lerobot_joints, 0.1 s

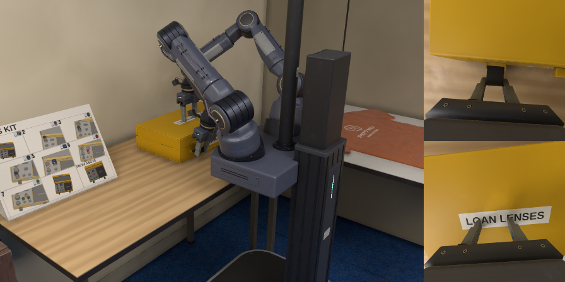R joints -3 51 18 90 -42 55 44, 506 -84 124, 0 0 -100, 0 -100 0, 58. L joints -17 57 16 128 -104 39 128, 340 31 44, 27 0 -96, 0 -100 0, 36. Torso joints 532. Base. Camera -738 1296 778, 58 -72 -38, -78 -63 0
{"right_j1.pos": -2.7, "right_j2.pos": 51.2, "right_j3.pos": 18.3, "right_j4.pos": 89.5, "right_j5.pos": -42.4, "right_j6.pos": 55.1, "right_j7.pos": 44.4, "right_grip.pos": 53, "left_j1.pos": -17.2, "left_j2.pos": 56.8, "left_j3.pos": 15.8, "left_j4.pos": 128.4, "left_j5.pos": -104.5, "left_j6.pos": 39.2, "left_j7.pos": 128.4, "left_grip.pos": 33, "t1.pos": 531.9, "forward.pos": 0.0, "left.pos": 0.0, "turn_left.pos": 0.0}

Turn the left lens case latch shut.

{"right_j1.pos": -2.5, "right_j2.pos": 52.5, "right_j3.pos": 17.8, "right_j4.pos": 89.6, "right_j5.pos": -43.0, "right_j6.pos": 53.6, "right_j7.pos": 44.7, "right_grip.pos": 53, "left_j1.pos": -17.0, "left_j2.pos": 54.6, "left_j3.pos": 16.2, "left_j4.pos": 127.3, "left_j5.pos": -97.9, "left_j6.pos": 37.8, "left_j7.pos": 121.6, "left_grip.pos": 30, "t1.pos": 531.1, "forward.pos": -0.1, "left.pos": 0.1, "turn_left.pos": 0.0}
